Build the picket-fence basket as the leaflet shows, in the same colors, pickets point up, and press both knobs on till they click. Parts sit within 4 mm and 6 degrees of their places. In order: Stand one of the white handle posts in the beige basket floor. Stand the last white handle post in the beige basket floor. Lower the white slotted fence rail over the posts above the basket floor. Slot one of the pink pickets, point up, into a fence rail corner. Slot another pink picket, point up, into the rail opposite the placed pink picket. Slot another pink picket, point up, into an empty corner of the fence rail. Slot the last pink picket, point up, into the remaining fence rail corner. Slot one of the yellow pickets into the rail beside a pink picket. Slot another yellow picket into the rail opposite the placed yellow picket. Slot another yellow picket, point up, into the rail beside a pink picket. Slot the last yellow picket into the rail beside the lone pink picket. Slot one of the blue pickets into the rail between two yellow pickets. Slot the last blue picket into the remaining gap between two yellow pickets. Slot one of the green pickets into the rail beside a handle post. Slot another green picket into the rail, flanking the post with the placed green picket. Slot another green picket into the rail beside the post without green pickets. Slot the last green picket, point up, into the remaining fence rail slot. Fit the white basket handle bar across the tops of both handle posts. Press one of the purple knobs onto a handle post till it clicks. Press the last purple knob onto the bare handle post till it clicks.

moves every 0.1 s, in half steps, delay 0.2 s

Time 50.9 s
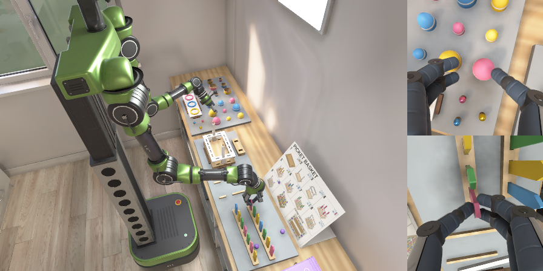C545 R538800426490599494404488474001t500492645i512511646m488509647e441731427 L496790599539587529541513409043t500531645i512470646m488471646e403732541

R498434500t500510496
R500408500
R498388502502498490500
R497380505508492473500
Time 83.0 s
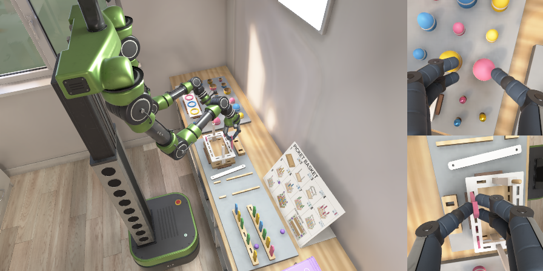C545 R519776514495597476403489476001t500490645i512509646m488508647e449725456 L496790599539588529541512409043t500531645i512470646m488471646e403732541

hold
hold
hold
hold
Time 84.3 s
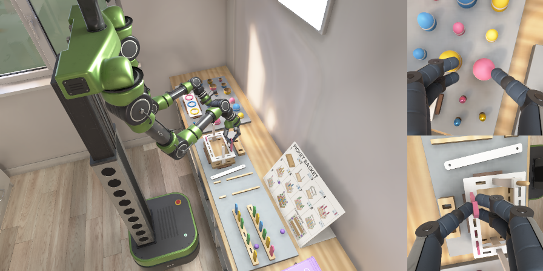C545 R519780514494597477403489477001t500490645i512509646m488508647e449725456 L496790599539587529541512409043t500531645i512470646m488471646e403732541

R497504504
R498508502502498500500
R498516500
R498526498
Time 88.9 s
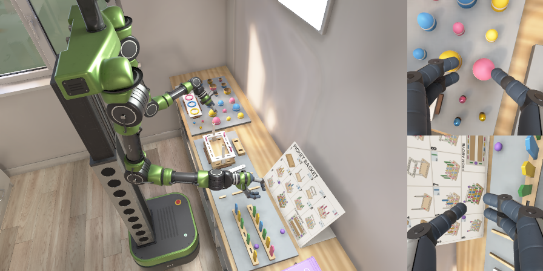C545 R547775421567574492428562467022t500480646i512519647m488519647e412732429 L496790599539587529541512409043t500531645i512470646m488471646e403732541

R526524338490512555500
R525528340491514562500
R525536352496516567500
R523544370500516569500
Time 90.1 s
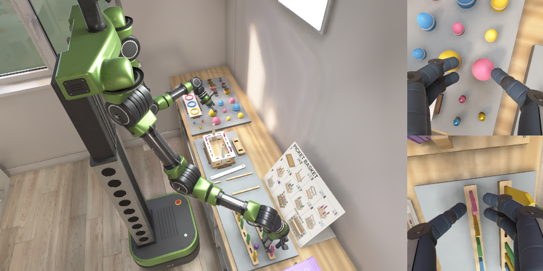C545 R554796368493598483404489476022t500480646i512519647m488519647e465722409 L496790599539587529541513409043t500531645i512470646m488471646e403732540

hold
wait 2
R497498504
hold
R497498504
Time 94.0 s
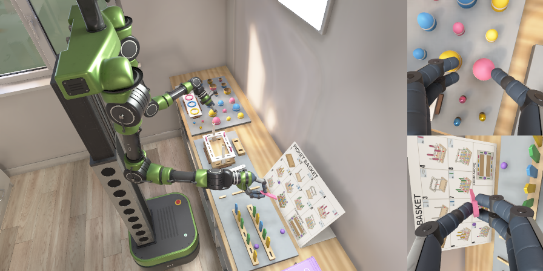C545 R546762418572568490432568471001t500490645i512509646m488508647e409731430 L496790599539587529541513409043t500531645i512470646m488471646e403732541

R450510631516508499500
R445504625515508507500
R438504620513508515500
R429500616514508521500
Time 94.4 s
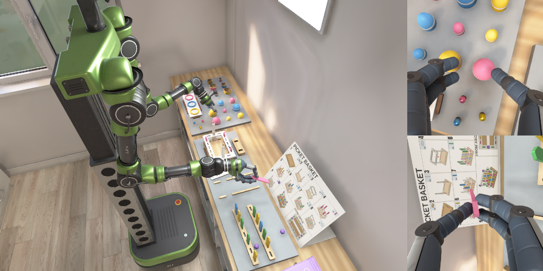C545 R539765444576564494436575483001t500490645i512509646m488508647e402730420 L496790599539587529541512409043t500531645i512470646m488471646e404732541

R416494611512506529500
R404486607511504535500
R395480603509502543500
R389478599506498550500
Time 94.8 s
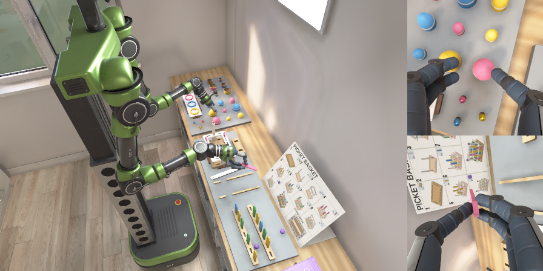C545 R529765461569572495428569490001t500490645i512509646m488508647e405730415 L496790599539587529541513409043t500531645i512470646m488471646e404732541

R387478601505494556500
R392484608499488561500
R400490616494482566500
R417508622486480569500
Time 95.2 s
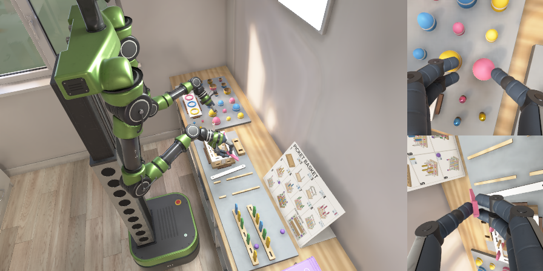C545 R510763478548588498412548493001t500490645i512509646m488508647e412731412 L496790599539587529541513409043t500531645i512470646m488471646e403732541

R437532618475480570500
R459552600471484561500
R475568570476488544500
R487572542486494526500
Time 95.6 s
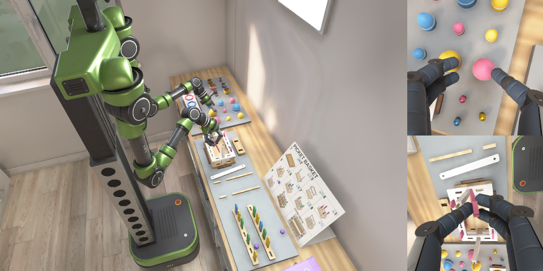C545 R493765500507599492402505479001t500490645i512509646m488508647e429733433 L496790599539587529541513409043t500531645i512470646m488471646e404732541

R492566519
R495548505
R498526500
hold
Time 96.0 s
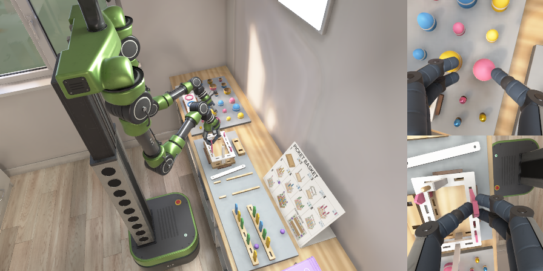C545 R490776508492598483404488476001t500490645i512509646m488508647e433732440 L496790599539588529541512409043t500531645i512470646m488471646e403732541

hold
R500500498
hold
hold
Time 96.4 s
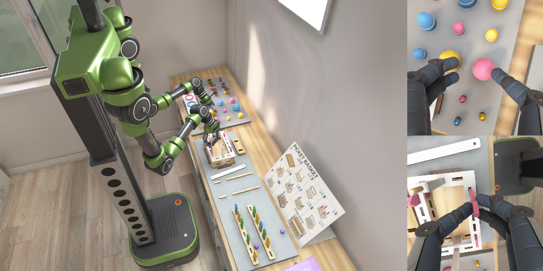C545 R490779508492598484404488476001t500490645i512509646m488508647e433732440 L496790599539587529541512409043t500531645i512470646m488471646e403732541

hold
R499498496
hold
R499500496
hold
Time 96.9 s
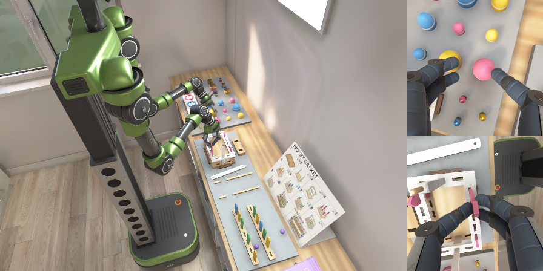C545 R490779508492598484404488476001t500490645i512509646m488508647e433732439 L496790599539587529541512409043t500531645i512470646m488471646e403732541

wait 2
R499504496502498500500
R499510496502494502500
R499520496
R499528496
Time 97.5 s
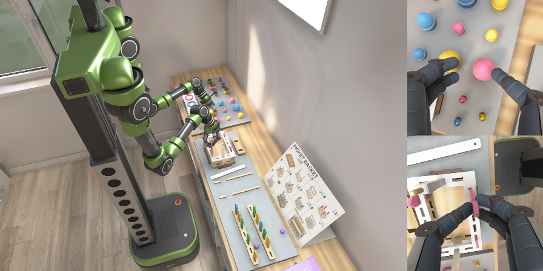C545 R490780507492598484404488475001t500490645i512509646m488508647e432732439 L496790599539587529541512409043t500531645i512470646m488471646e403732541

R499544496
R498556498
R498560498
R498554500
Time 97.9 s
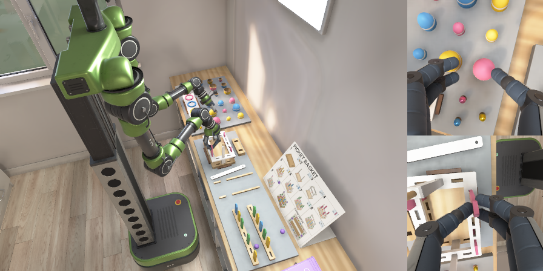C545 R490785507491598484404487473001t500490645i512509646m488508647e432732438 L496790599539587529541512409043t500531645i512470646m488471646e403732541

R498542498
R498532498
R498526498
R498524498
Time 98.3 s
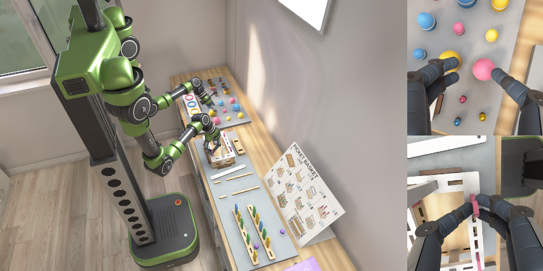C545 R490795507491598484404487473001t500490645i512509646m488508647e432732438 L496790599539587529541512409043t500531645i512470646m488471646e403732541

hold
R498508498
hold
hold
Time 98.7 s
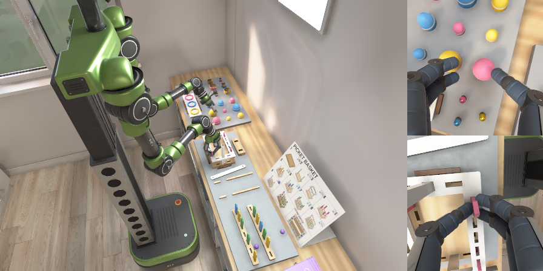C545 R490798507491598484404487473001t500490645i512509646m488508647e432732439 L496790599539587529541512409043t500531645i512470646m488471646e403732541

hold
Rt500505498i500496498m500495498
R498500498t500501500i500499500m500499500
R498502498t500498500i500502500m500502500
R498498498t500497500i500503500m500503500
R498476498t500496500i500504500m500504500
R498450498502500498500t500492500i500508500m500509500
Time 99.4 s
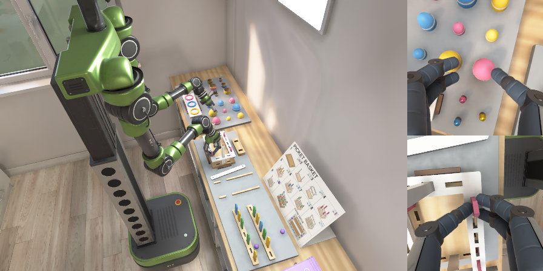C545 R490799507491598484404487473004t500488645i512510647m488509647e432732439 L496790599539587529541512409043t500531645i512470646m488471646e403732541

R501422496506500491500
R502408488512500482500
R511404476524502464500
R519408459534502446500
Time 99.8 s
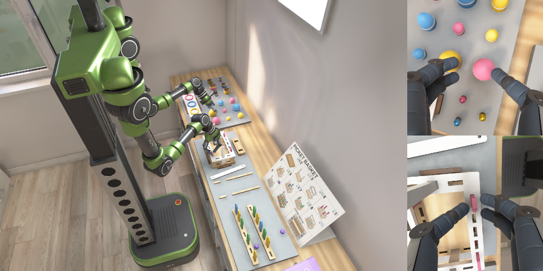C545 R491792507493599485404489473017t500482645i512516647m488516647e431732437 L496790599539587529541512409043t500531645i512470646m488471646e403732541

R533420439538504434500
R545432422536504428500
R558452410529502430500
R565468405522498435500
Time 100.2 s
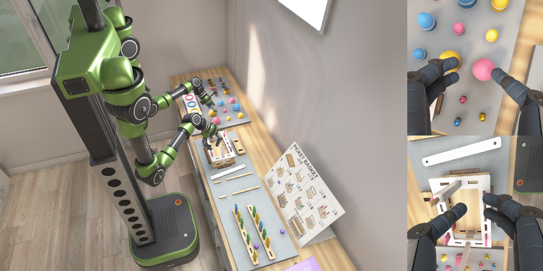C545 R495775501523597504406524476021t500480645i512519647m488519647e419732418 L496790599539587529541512409043t500531645i512470646m488471646e403732541

R564482407514494444500
R564490407508492451500
R562496409504490460500
R562500411501490467500
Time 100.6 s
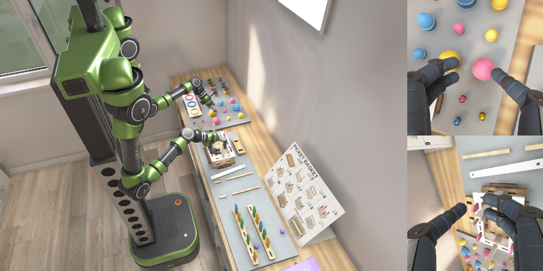C545 R506770487553583515419555481022t500480645i512519647m488519647e410729407 L496790599539587529541512409043t500531645i512470646m488471646e404732541

R559504412497490477500
R559506412493490484500
R560510408489490496500
R560512406487490503500
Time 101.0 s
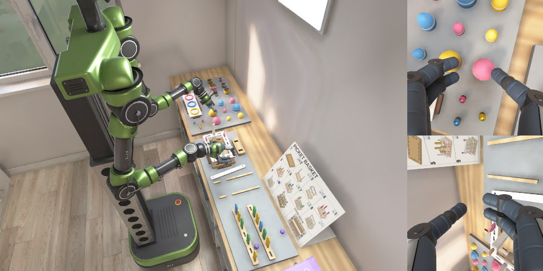C545 R518769471569570519434571477022t500480645i512519647m488519647e396726411 L496790599539587529541512409043t500531645i512470646m488471646e404732541

R559512404483492513500
R551514402481492521500
R538520398477496530500
R525522391478500538500
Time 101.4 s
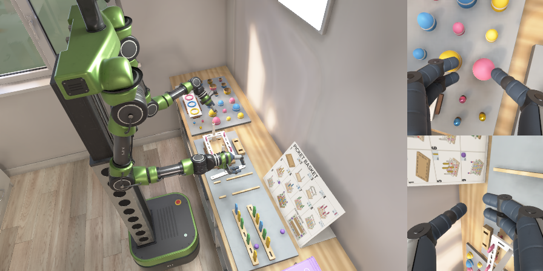C545 R527770457567571519435569469022t500480645i512519647m488519647e396728420 L496790599539587529541512409043t500531645i512470646m488471646e404732541

R509522389476506546500
R493524386475510552500
R474526388473516560500
R460530389472522564500
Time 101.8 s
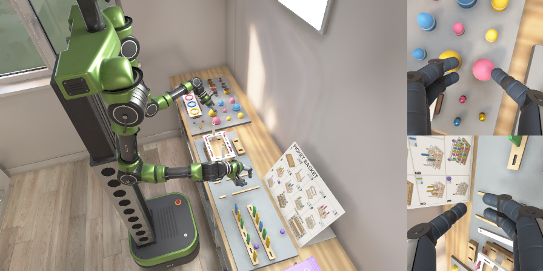C545 R533774440552585510424551460022t500480645i512519647m488519647e404730428 L496790599539587529541512409043t500531645i512470646m488471646e403732541

R456540397474530568500
R458552407475532568500
R469566432481526553500
R478574457489516534500
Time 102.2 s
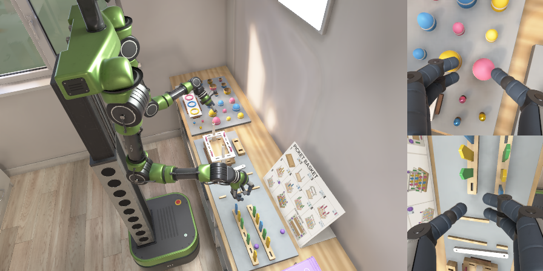C545 R527780421519598493408515465022t500480645i512519647m488519647e414732429 L496790599539587529541512409043t500531645i512470646m488471646e403732541

R488572481
R493558492
R496534499
hold
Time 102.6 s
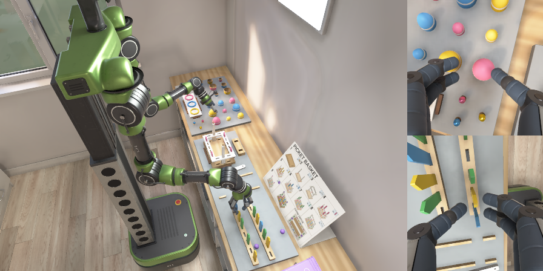C545 R522792412493598484404489476022t500480645i512519647m488519647e424733428 L496790599539587529541513409043t500531645i512470646m488471646e403732541

hold
hold
hold
R498500500
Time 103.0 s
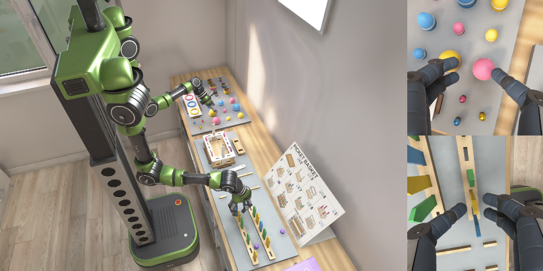C545 R522796412492598484404489476022t500480645i512519647m488519647e424733428 L496790599539587529541512409043t500531645i512470646m488471646e403732541

R498500502
R498502502
hold
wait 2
R498510500t500504500i500496500m500495499
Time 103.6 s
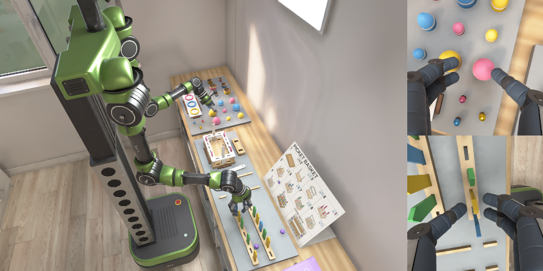C545 R522797412493598484404489476022t500480645i512519647m488519647e424733428 L496790599539587529541512409043t500531645i512470646m488471646e403732541

R496518499498500500500i500495500m500494499
R496518499t500505500i500495500
Rt500505500i500495500m500495500
Rt500505500i500495500m500496500
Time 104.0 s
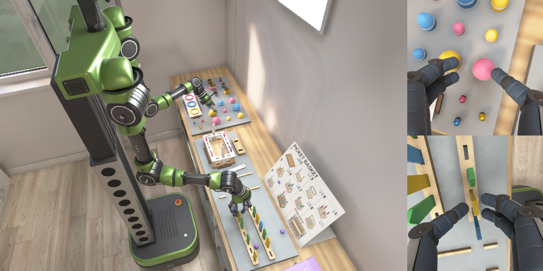C545 R522799412493598483404489476015t500483645i512515647m488515646e424733428 L496790599539587529541512409043t500531645i512470646m488471646e403732541

Rt500505500i500495500m500496500
Rt500505500i500495500m500495500
Rt500505500i500495500m500495500
Rt500501500i500499500m500499500
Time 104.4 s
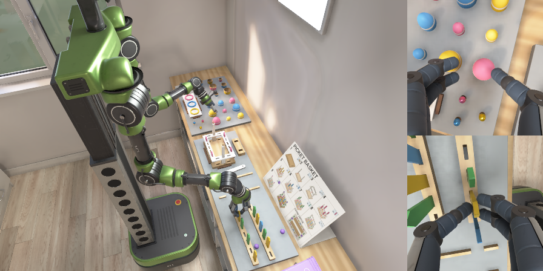C545 R522799412493598483404489476005t500489645i512510647m488510646e424733428 L496790599539587529541512409043t500531645i512470646m488471646e403732541

Rt500505498i500496498m500497498
Rt500509495i500493496m500494496
Rt500511494i500491496m500492496
R498486500t500510495
R498460500m500491497
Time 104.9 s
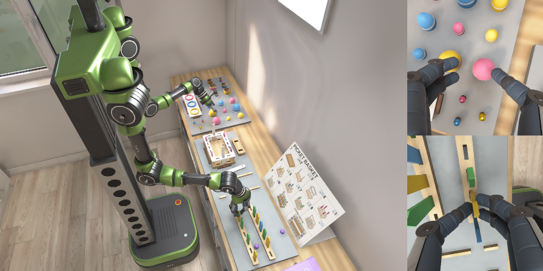C545 R522799412493598483404489476001t500490645i512509647m488509646e424733428 L496790599539587529541512409043t500531645i512470646m488471646e403732541

R500426500
R502392502
R504372509503496486500
R507364518508488461500
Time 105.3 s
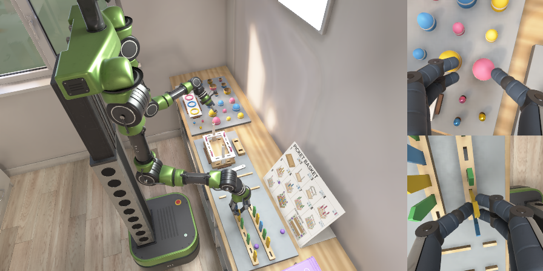C545 R522794412493598483404489476001t500491645i512509646m488509646e423733428 L496790599539587529541513409043t500531645i512470646m488471646e403732541

R514374540513478437500
R529390565518472424500
R546420593522470423500
R559458617527470428500
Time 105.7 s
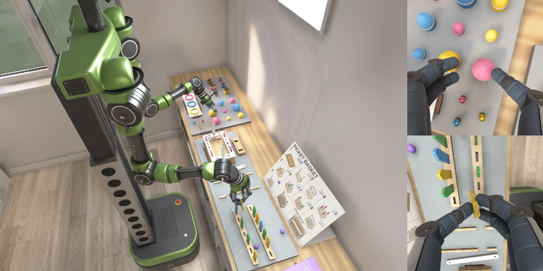C545 R524773415510599486405506470001t500491645i512509646m488509646e416732429 L496790599539587529541513409043t500531645i512470646m488471646e403732541

R560490631530476435500
R550508641530484443500
R531512637530492453500
R511510625526498465500
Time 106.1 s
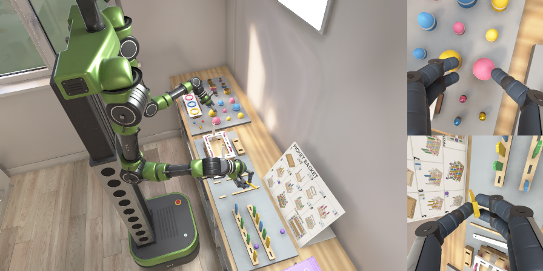C545 R533763433551586505422548459001t500491645i512509646m488509646e406731429 L496790599539587529541512409043t500531645i512470646m488471646e404732541

R497508612524502472500
R486508614522506482500
R477508622521508488500
R472506623517510495500
